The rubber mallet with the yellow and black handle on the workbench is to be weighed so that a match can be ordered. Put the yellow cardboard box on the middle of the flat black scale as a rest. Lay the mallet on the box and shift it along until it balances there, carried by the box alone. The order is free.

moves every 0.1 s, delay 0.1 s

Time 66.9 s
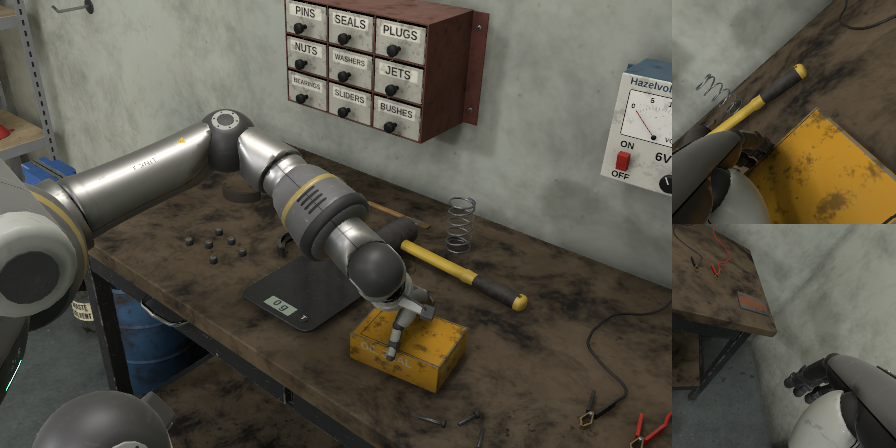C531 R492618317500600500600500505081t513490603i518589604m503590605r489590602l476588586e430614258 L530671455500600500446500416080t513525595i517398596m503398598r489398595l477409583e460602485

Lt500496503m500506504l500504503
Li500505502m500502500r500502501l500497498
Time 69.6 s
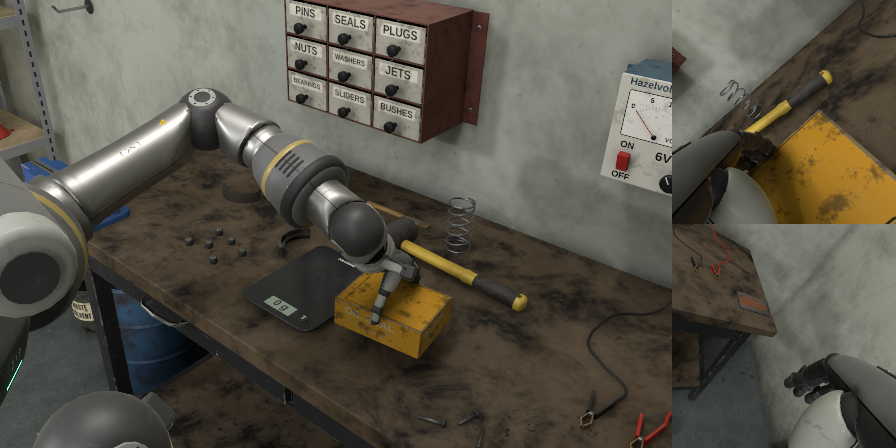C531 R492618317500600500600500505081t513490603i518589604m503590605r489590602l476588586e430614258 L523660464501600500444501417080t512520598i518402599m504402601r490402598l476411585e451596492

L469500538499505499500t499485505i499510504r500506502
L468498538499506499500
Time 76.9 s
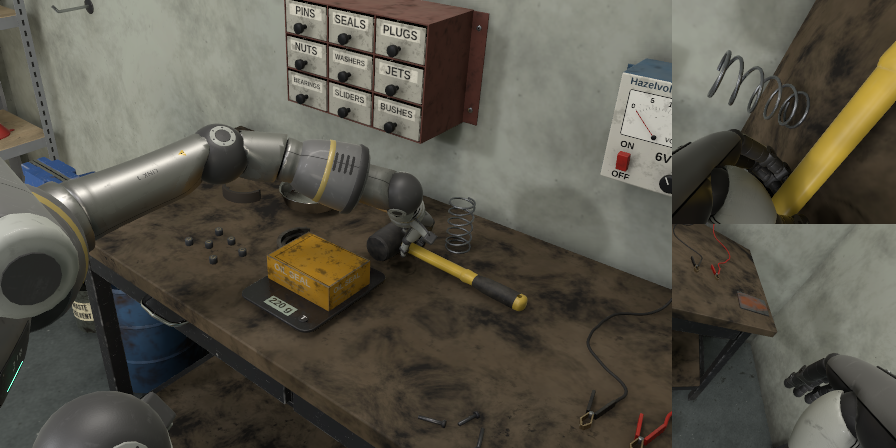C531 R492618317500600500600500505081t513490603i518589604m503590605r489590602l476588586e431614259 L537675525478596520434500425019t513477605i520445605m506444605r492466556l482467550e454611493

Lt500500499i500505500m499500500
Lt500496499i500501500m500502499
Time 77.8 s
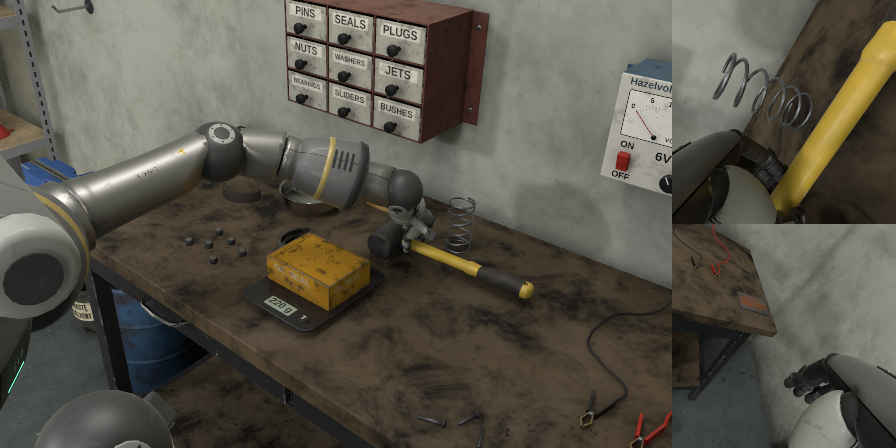C531 R492618317500600500600500505081t513490603i518589604m503590605r489590602l476588586e431614259 L537673525478596520434500425011t514471603i519448604m506446605r492466552l483467547e454609493

L500470499
L500469500t501479491r500500498l500500498
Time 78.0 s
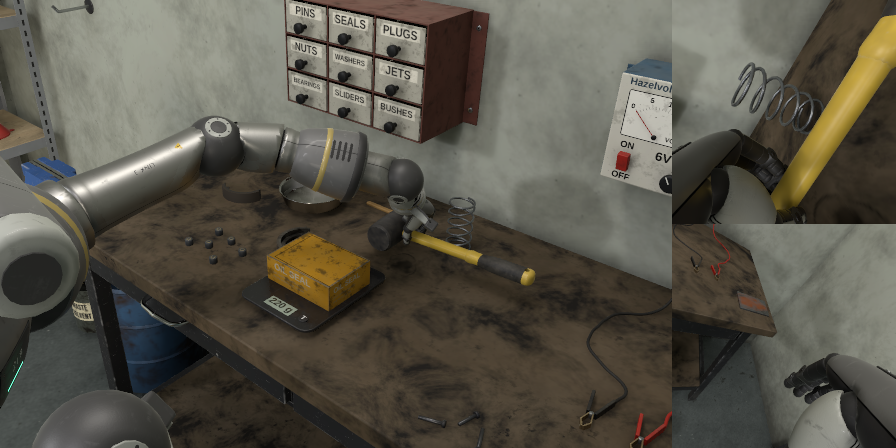C531 R492618317500600500600500505081t513490603i518589604m503590605r489590602l476588586e431614259 L537667525478596520434500425011t514471604i519448604m506446605r492466551l482467546e453607493

L500471500
L500475500
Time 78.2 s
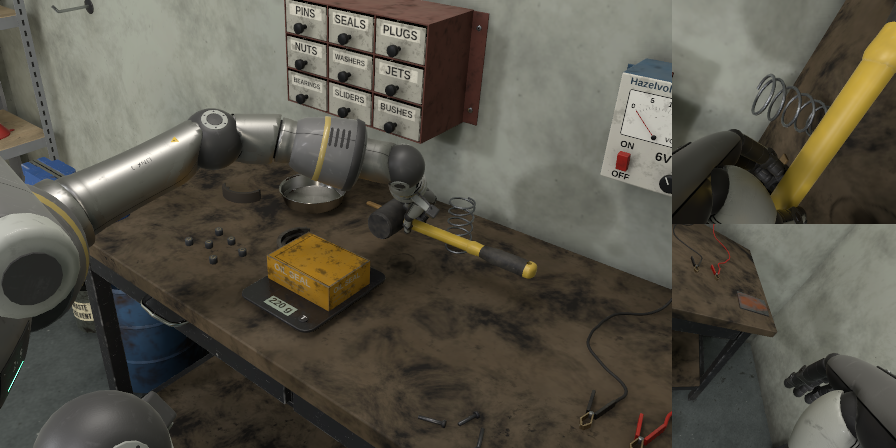C531 R492618317500600500600500505081t513490603i518589604m503590605r489590602l476588586e431614259 L537661525478596520434500425011t514471604i519448604m506446605r492467550l482467545e452604494

L500481499r500499498l500499499
L500486499
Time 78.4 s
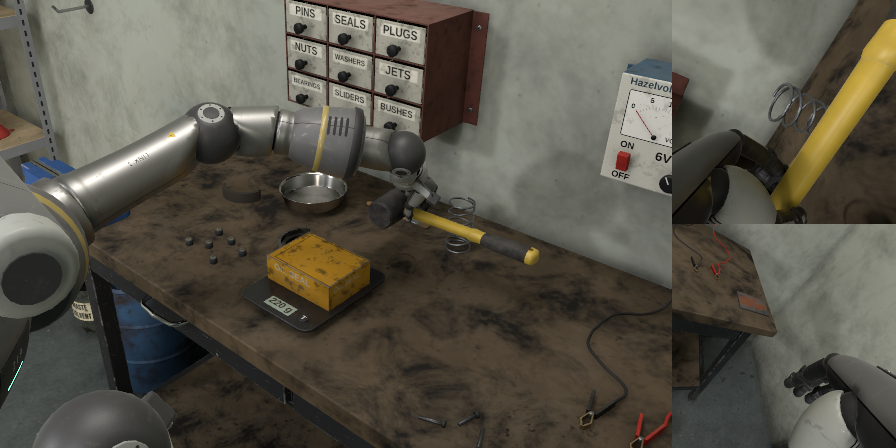C531 R492618317500600500600500505081t513490603i518589604m503590605r489590602l476588586e431614259 L537656525478596520434500425011t514471604i519448604m506446605r492467549l482467544e452602494

hold
L500497500
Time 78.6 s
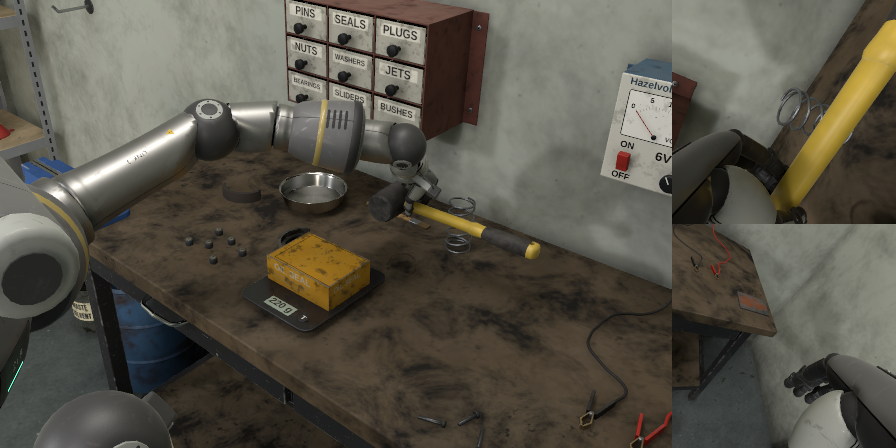C531 R492618317500600500600500505081t513490603i518589604m503590605r489590602l476588586e431614259 L537653525478596520434500425011t514471604i519448604m506446605r492466548l482466544e452600493

hold
Lt500479491r500499499l500499499
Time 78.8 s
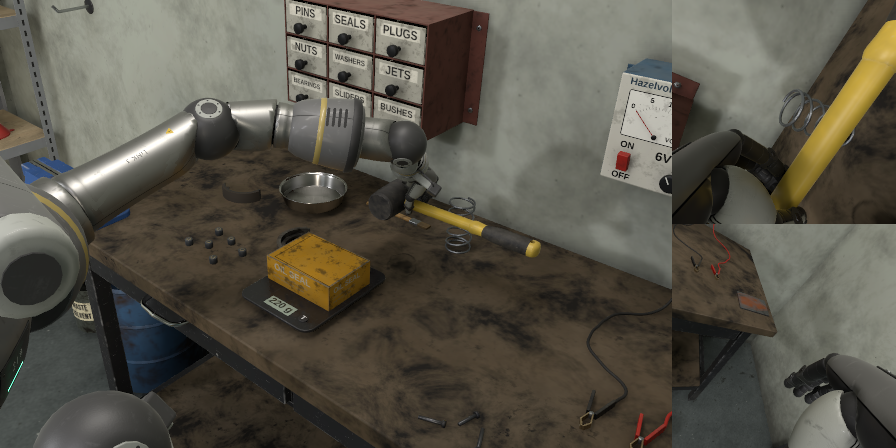C531 R492618317500600500600500505081t513490603i518589604m503590605r489590602l476588586e431614259 L537652525478596520434500425011t514471604i519448604m506446605r492466548l482466544e452600493

L497498498
L492498495
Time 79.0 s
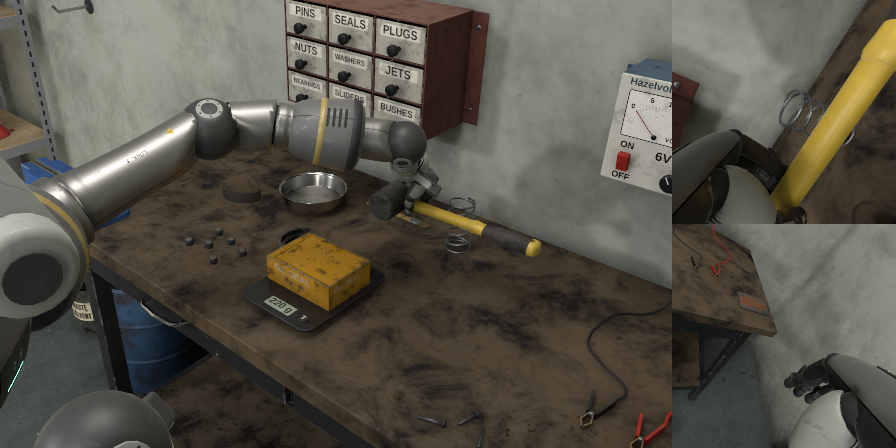C531 R492618317500600500600500505081t513490603i518589604m503590605r489590602l476588586e431614259 L537652525478596520434500425011t514471604i519448604m506446605r492465547l482466543e452600493

L486499491500500501500e486499511
L480499487500501502500
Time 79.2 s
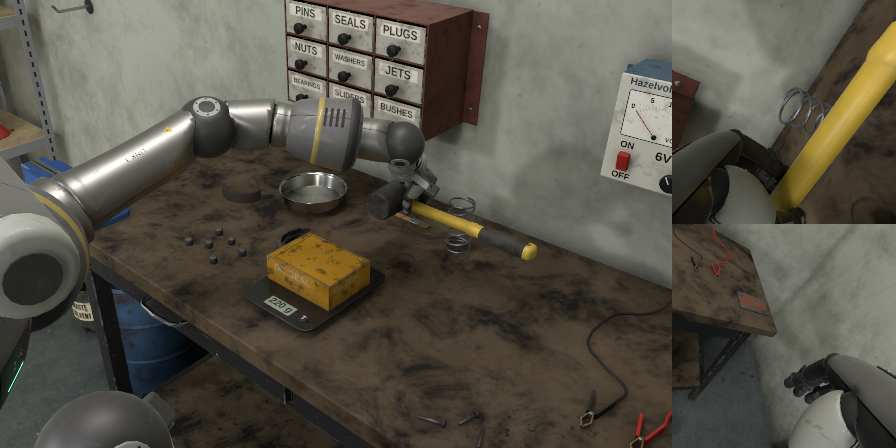C531 R492618317500600500600500505081t513490603i518589604m503590605r489590602l476588586e431614259 L535652524478596520434500425011t513472604i519449604m506446605r492465547l482465543e450600495

L475499483501501503500
L469499479502501504500
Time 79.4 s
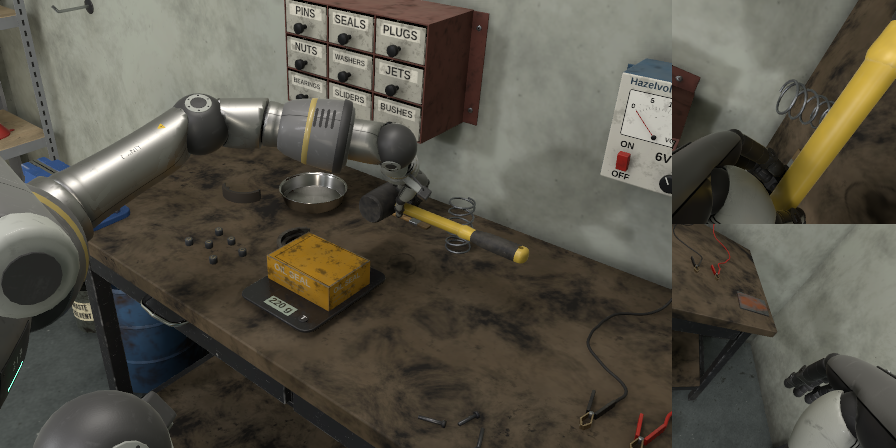C531 R492618317500600500600500505081t513490603i518589604m503590605r489590602l476588586e431614259 L531653521477595520433499425011t513472604i519449604m506446605r492465547l482465543e446599498

L465499477502502505500
L463500476502502505500
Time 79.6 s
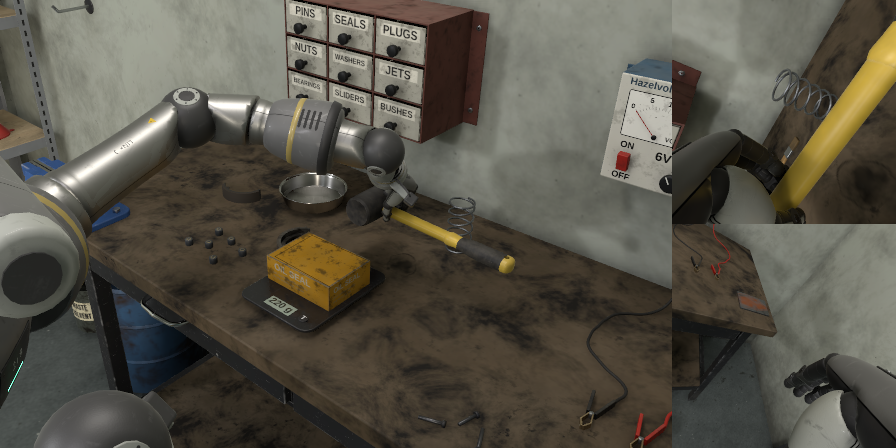C531 R492618317500600500600500505081t513490603i518589604m503590605r489590602l476588586e431614259 L524653517474594522433499426011t512472604i519449604m506446605r492465547l482465543e441598501

L464500476502502505500
L466500478501502506500
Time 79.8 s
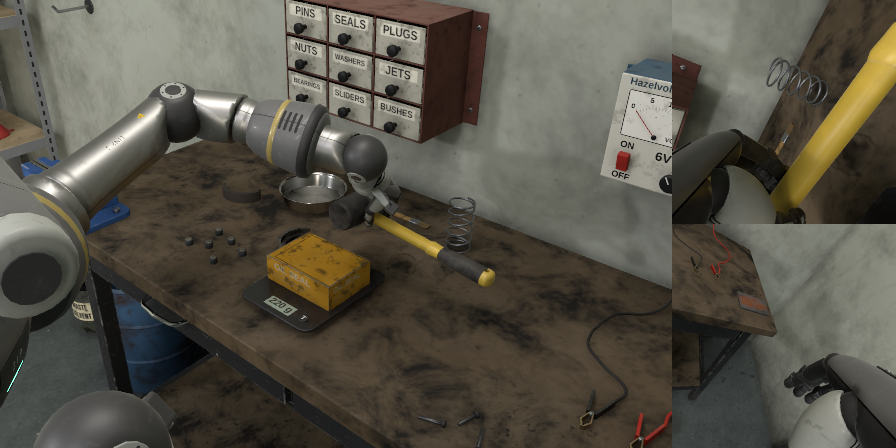C531 R492618317500600500600500505081t513490603i518589604m503590605r489590602l476588586e431614259 L516653512472593524432498427011t512472604i519449604m506446605r492465547l482465543e436597504

L469500480501502505500
L472501482501501504500
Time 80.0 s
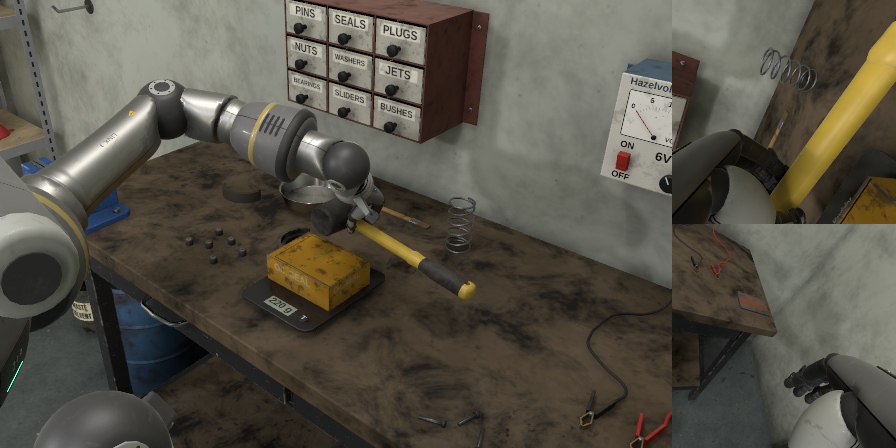C531 R492618317500600500600500505081t513490603i518589604m503590605r489590602l476588586e431614259 L508653508469591526430496428011t512472604i519449604m506446605r492465547l482465543e431597507

L476502484501500503500
L480505486
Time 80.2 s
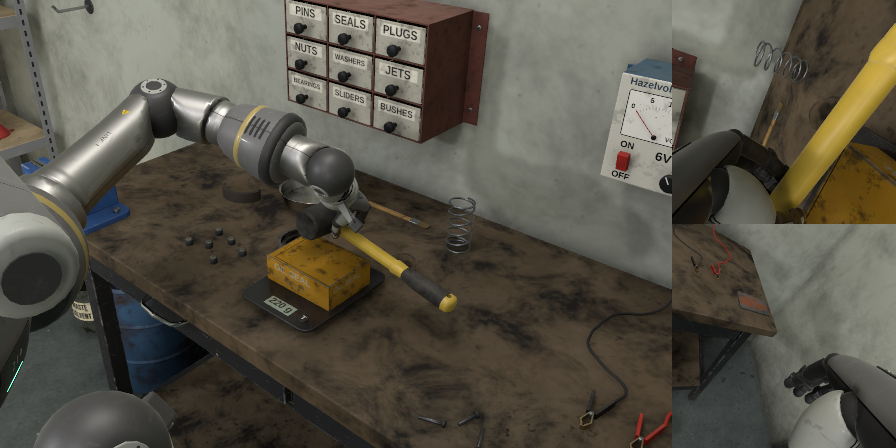C531 R492618317500600500600500505081t513490603i518589604m503590605r489590602l476588586e431614259 L502653504467590527430495429011t512472604i519449604m506446605r492465547l482465543e428597508

L484508489
L489510493
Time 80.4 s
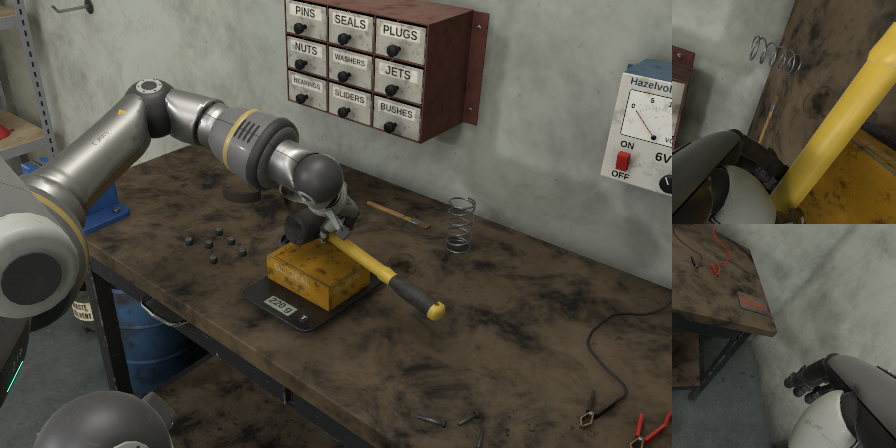C531 R492618317500600500600500505081t513490603i518589604m503590605r489590602l476588586e431614259 L497655501465590528430495429011t512472603i519449604m506446605r492465547l482465543e426598509

L493509495
L496508497e499507502
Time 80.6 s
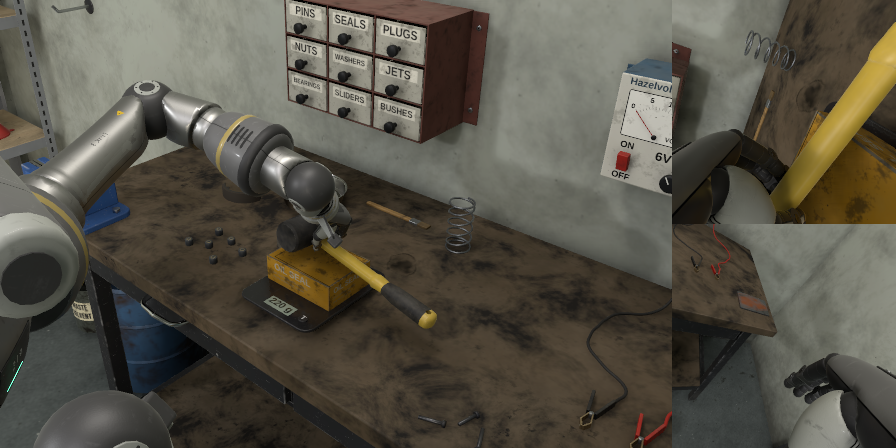C531 R492618317500600500600500505081t513490603i518589604m503590605r489590602l476588586e431614259 L495657499465590527430495429011t512472603i519449604m506446605r492465547l482465543e425599510

L498505499e500506501
L500502500
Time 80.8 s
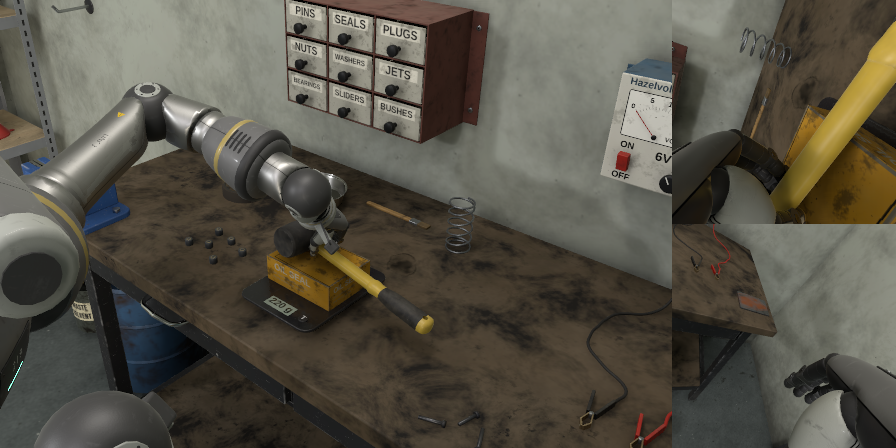C531 R492618317500600500600500505081t513490603i518589604m503590605r489590602l476588586e431614259 L494659499465590527430495429011t512472603i519449604m506446605r492465547l482465543e425600510

hold
hold
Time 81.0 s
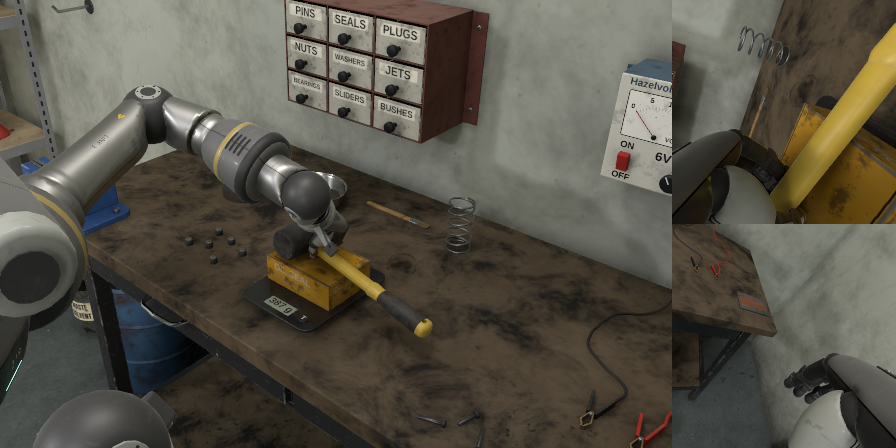C531 R492618317500600500600500505081t513490603i518589604m503590605r489590602l476588586e430614258 L493660499465590527430495429011t512472604i519449604m506447605r492465547l482465543e425601510

hold
L500500500t501487496i499506498m499508497r500499500
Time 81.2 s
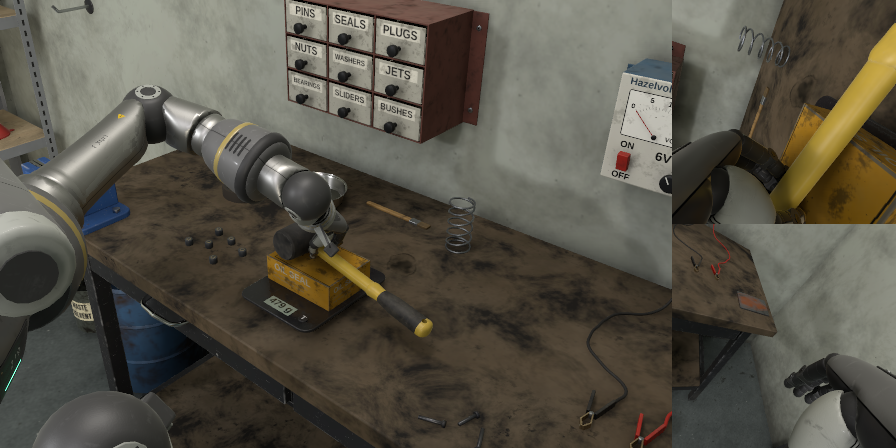C531 R492618317500600500600500505081t513490603i518589604m503590605r489590602l476588586e430614258 L494660499465590527430495429011t512472604i519449604m506447605r492465547l482465543e425601510

Lt500498500i500501500m500501500r500499500
L500499499t500501500i500499500m500499500r500501500
